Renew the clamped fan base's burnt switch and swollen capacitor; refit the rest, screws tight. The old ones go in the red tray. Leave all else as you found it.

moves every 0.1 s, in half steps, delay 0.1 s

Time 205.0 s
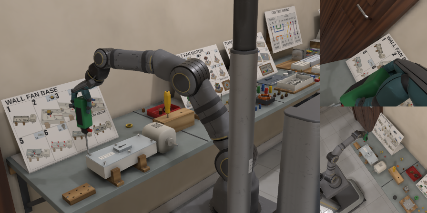C521 R424611537496600500411497546037t517513605i517563606m503562605e514571482

R501488501t498522495i500486497m500493498
R501478501t499532490i500479494m500490497
R501474501t500535488i500477493m501489496
R504476498m501488496
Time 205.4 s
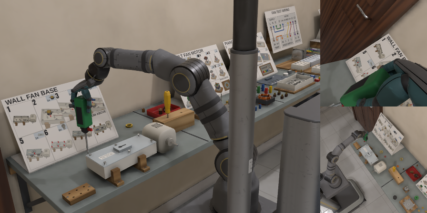C521 R424610537497600500411497546036t515514605i517563605m502563605e514571482

R517484488499510501500t501534488
R529490475499522501500
R543494461499536501500
R550496454499544501500
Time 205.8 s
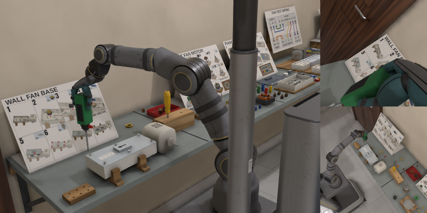C521 R427608535496600499414497551036t514514605i518563605m503563605e518568479

R555498448499548501500
R555498448499548501500
R557498446499548501500
R554498449499548501500
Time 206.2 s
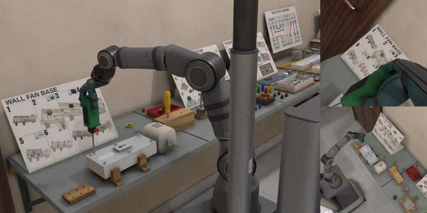C521 R435608527495600500430496571036t513514605i518563605m503563605e527564472

R541504457500540500500
R532508470500530500500
R518508484
R510504493
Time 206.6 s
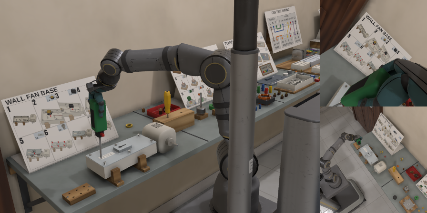C521 R441609521494600501446496584036t513514605i518563605m503563605e533562470

hold
hold
hold
R509500503
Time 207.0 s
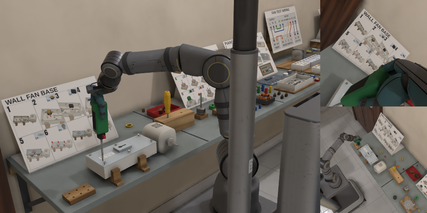C521 R442609520494600501448496585036t513514605i518563605m503563605e534562470

R513502504
R513502507499502499500t501534489
hold
hold
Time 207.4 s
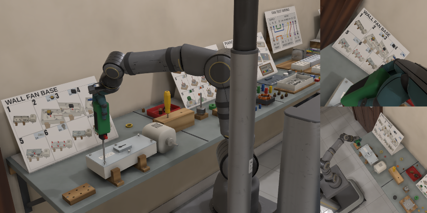C521 R443610520495600501448497585036t512514605i518562605m503563605e535562470

R501498501500500500500
hold
hold
hold
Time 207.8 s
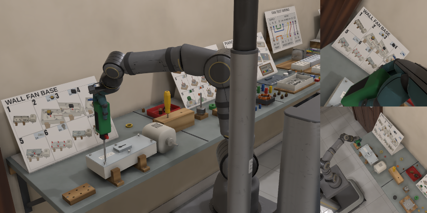C521 R443610520495600501448497585036t511514605i518562605m503563605e535562470

R499496501
R496494502
hold
hold
hold
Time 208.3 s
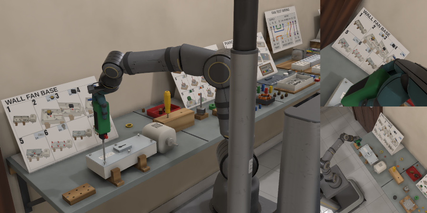C521 R443610520495600501448497585036t511514605i518562605m503563605e534562470

hold
R501500501t504534488
R501506501
R501510501
R500514500
R500514500
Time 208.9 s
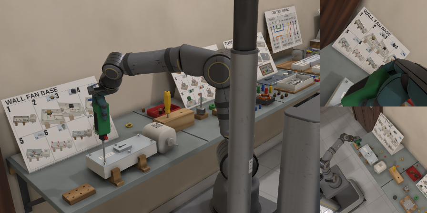C521 R443611520495600501448497585036t512514605i518562605m503563605e534562470

R500516500
R501514501
R501512501
R500510503
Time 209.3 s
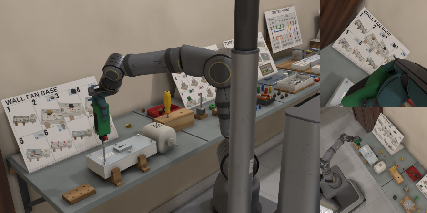C521 R443611520494600501448496585036t512514604i518562605m503563605e534562470

hold
R500510503499502499500
Rt505534489
hold
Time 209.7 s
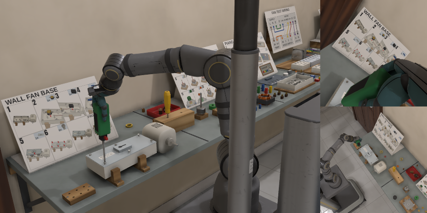C521 R443611520494600501448496586036t512514604i518562605m503563605e534562470

R500510503
hold
R500510503
hold
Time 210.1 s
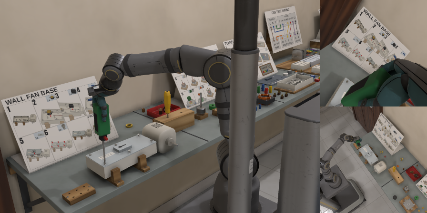C521 R443612520494600501449496586036t513514605i518562605m503563605e534562470

hold
hold
R501510501
hold
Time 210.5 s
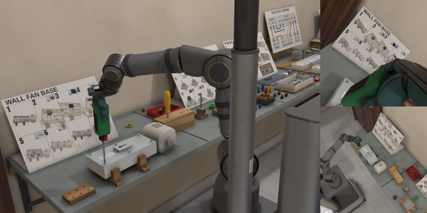C521 R443612520494600501449496586036t513514605i518562605m503563605e534562470

hold
R500510503
hold
R500510503
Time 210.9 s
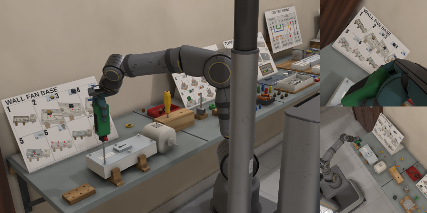C521 R443612520494600501449496586036t513514605i518562605m503563605e534562470

hold
hold
R500510503
R501510501500502500500
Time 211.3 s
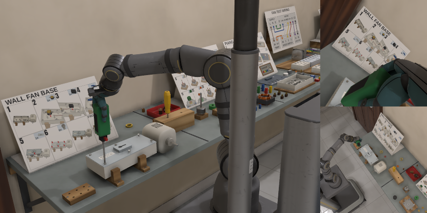C521 R443612520494600501449496586036t513514605i518562605m503563605e534562470

hold
hold
R501510501
hold
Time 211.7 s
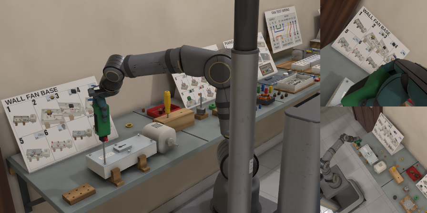C521 R443612520494600501449496586036t513514605i518562605m503563605e534562470

hold
hold
R499510501
hold
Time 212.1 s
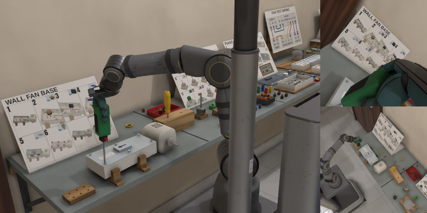C521 R443612520494600501449496586036t513514605i518562605m503563605e535562470

hold
R500510503499502499500
hold
hold
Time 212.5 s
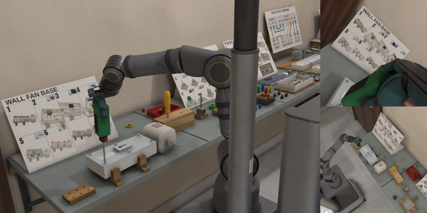C521 R443612520494600501450496586036t513514605i518562605m503563605e534562470

R500510503
hold
hold
R500510503
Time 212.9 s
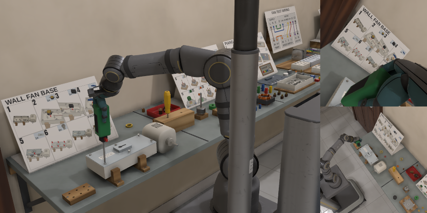C521 R443613520494600501450496586036t513514605i518562605m503563605e534562470

hold
hold
hold
hold
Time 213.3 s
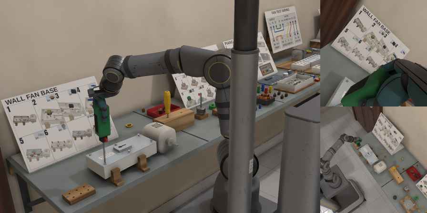C521 R443613520494600501450496586036t513514605i518562605m503563605e534562470

R499508501
R500510503
R500510503
hold
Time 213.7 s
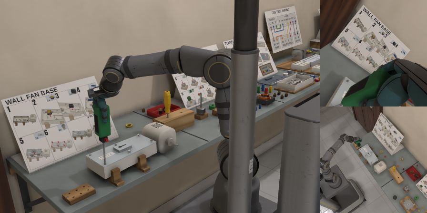C521 R443613520494600501450496586036t510514604i519561605m504563605e534562470

Rt508534488i498479494
hold
Rt514535488m500486496
R502510504499504499500
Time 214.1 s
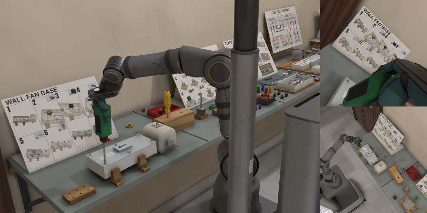C521 R443613520493600501449496586035t502513603i518558605m505564605e534562470

Rt520536489i498484495
Rt522537488
R500498503500500500500t523537488i498484495
Rt524537488m498485496
Rt525537487
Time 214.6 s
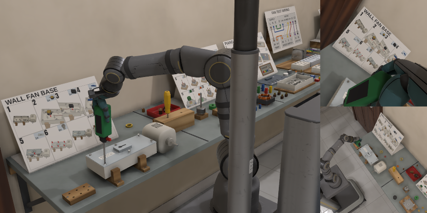C521 R443613520493600501448495585035t501513603i518558605m506564605e535562470

hold
hold
R501500501500490500500t523534489i498485495m498487496
R500500503500474500500t521529493i498488497m497488497
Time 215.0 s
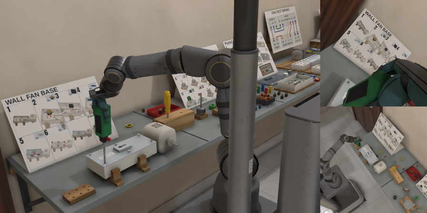C521 R442613520493600501446495584035t503513603i518559605m505564605e535562470

R499500501501460499500t520525494i498490497m497490497
R500500500503456500500t517523496i498492498m498491498
R499498501503454500500t515521496i498492498m499492498
R502498504501452501500t512519497i499492498m500493498
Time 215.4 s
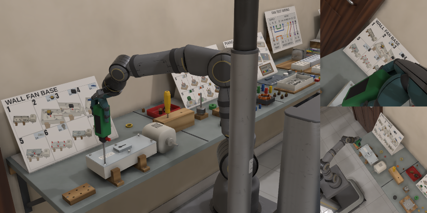C521 R442613520493600501427494568037t510513604i517562605m502564605e538562470

R502496504501454501500t510517497
R500496503501456501500m501494499
R501492501501468501500t505516498i500491499
R501488501501480501500t502515498
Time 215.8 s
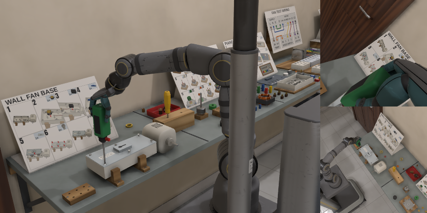C521 R443613520493600500413494549036t518513605i517563605m503562605e538562471

R501488501501490501500t500514498m500496499
Rt498514498i500490498
hold
R501496501t497514498
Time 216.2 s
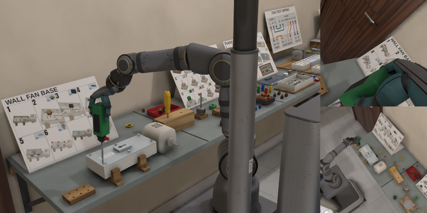C521 R443612520492600500411493545037t518513605i517563606m502562605e538562471

hold
hold
R500490500t498523495i500486497m501493498
R501482501t499533489i500479494m501490496
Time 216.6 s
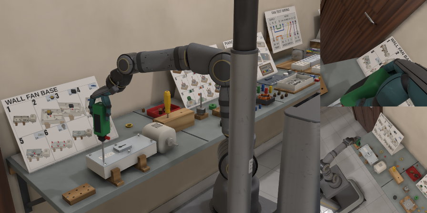C521 R443611520492600500411493545037t516513605i517563606m502562605e538562471

R501476501t500535488i500478493m501489496
R503476503500502500500m501488496
R516482515500512500500t501534488i500477493
R529490530499524499500
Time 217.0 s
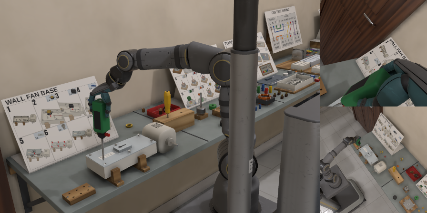C521 R443608520492600500412493546036t514514605i517563605m503563605e539562471

R542496549497536497500
R552498555497544497500
R555498561497548497500
R559498562497550497500
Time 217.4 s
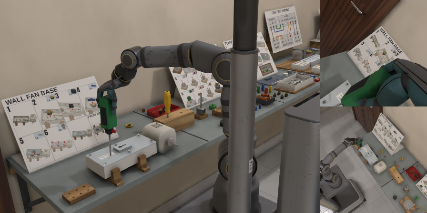C521 R450608528493600500423495564036t514514605i516562605m503563605e541561471

R557496559498550496500
R555498558498548496500
R545504551498540496500t500534488
R536510540499530499500
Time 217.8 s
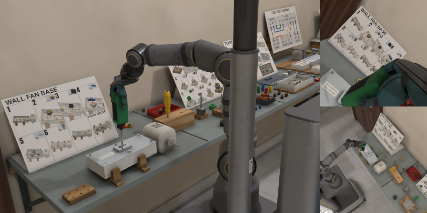C521 R459608537495600500442497581036t513514605i516562605m503563605e542561471

R523510525
hold
hold
hold
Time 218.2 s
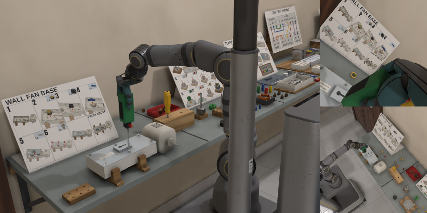C521 R461610540495600500448497585036t511514605i517562605m503563605e542561471

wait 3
R500498500
R499500501
Rt504534488
hold
hold
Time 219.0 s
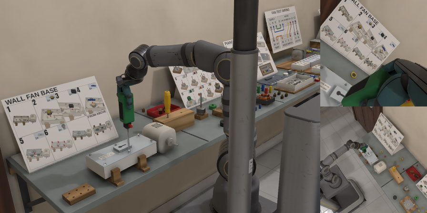C521 R461610540496600500448497585036t511514605i517562605m503563605e542561471

R500496500
hold
R500498500
R501502501
R504508501500502500500
R504512501
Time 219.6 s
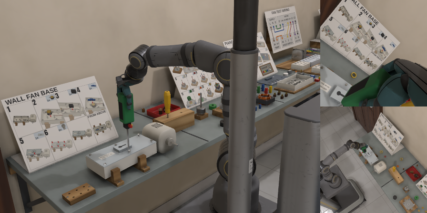C521 R461610540496600500448497585036t511514604i517562605m503563605e542561471

R503514503
R501514501
R501516501
R500514500t505534489
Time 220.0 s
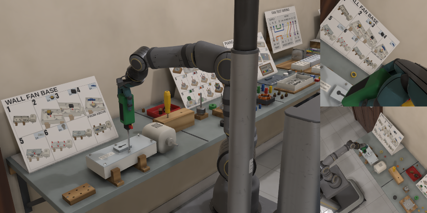C521 R462611540495600501449497586036t511514604i517562605m503563605e542561471

R499512501
hold
R500510503
hold
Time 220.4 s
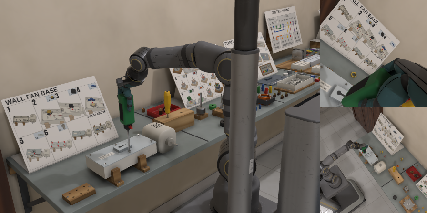C521 R461611540495600501448497586036t512514604i517562605m503563605e542561471

hold
hold
hold
R499510501
